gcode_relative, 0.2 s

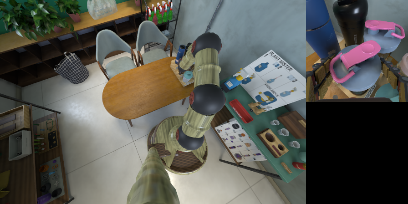R 759 -240 205, 67 -41 -62, -52 -85 0, 95. Camera 35 183 1058, 35 -4 -93, -11 -99 0

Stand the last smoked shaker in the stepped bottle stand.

G91 G1 X-0.2 Y-0.1 Z-5.0 A0.0 B0.0 C0.0 S85.7
